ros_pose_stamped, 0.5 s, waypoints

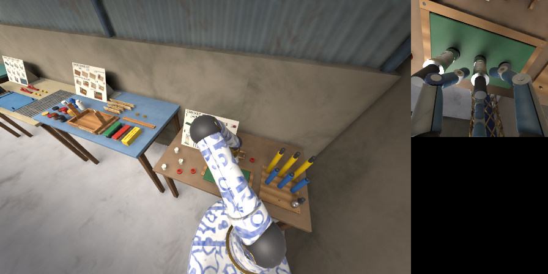R 464 12 123, -1 0 -100, -56 -83 1, 43, tips 0 -29 146, 26 14 146, -25 15 146. Base. Camera 19 153 918, 66 2 -75, 2 -100 0
pose: {position: {x: 0.4636, y: 0.0124, z: 0.1227}, orientation: {x: 0.956, y: -0.292, z: -0.005, w: 0.002}}
gripper: {position: 0.0427}
thumb: {thumb_x: 0.0000, thumb_y: -0.0295, thumb_z: 0.1462}
index: {index_x: 0.0256, index_y: 0.0144, index_z: 0.1464}
middle: {middle_x: -0.0253, middle_y: 0.0146, middle_z: 0.1462}
base: {forward: 0.0000, left: 0.0000, turn_left: 0.000}

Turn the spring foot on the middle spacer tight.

pose: {position: {x: 0.4637, y: 0.0129, z: 0.1228}, orientation: {x: 0.966, y: 0.257, z: -0.006, w: 0.001}}
gripper: {position: 0.0431}
thumb: {thumb_x: 0.0000, thumb_y: -0.0289, thumb_z: 0.1461}
index: {index_x: 0.0261, index_y: 0.0153, index_z: 0.1464}
middle: {middle_x: -0.0260, middle_y: 0.0145, middle_z: 0.1461}
base: {forward: 0.0001, left: 0.0001, turn_left: 0.000}
